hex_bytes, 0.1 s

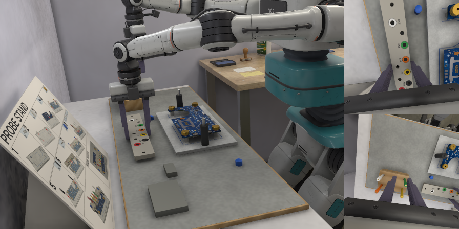R -148 297 1322, 0 100 0, 28 0 -96, 34. L -147 428 1006, 0 100 0, 98 0 22, 56. Base. Camera 461, -3 35 94, 100 9 0

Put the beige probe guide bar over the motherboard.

800800800800800800BB980080D7B0800800800A47800800800
